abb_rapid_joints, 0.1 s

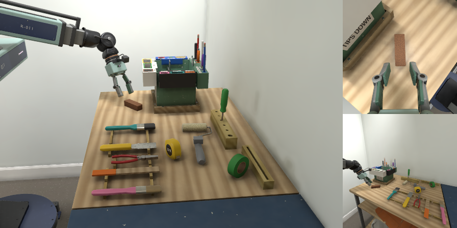R joints -21 73 23 20 -32 -66 82, 573 84 56, 33 -39 -86, -76 -65 0, 44. Torso joints 691. Base. Camera 644 -1293 560, 8 91 -41, 100 -9 0
MoveAbsJ [-20.9,72.8,23.1,19.9,-31.5,-65.5,81.9], vmax, fine, tool0;
g_MoveTo 43.9;
Set_torso [691.2];
Set_base [0.0,0.0,0.0];

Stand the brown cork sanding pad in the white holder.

MoveAbsJ [-20.7,72.7,23.6,20.4,-31.5,-65.3,81.8], vmax, fine, tool0;
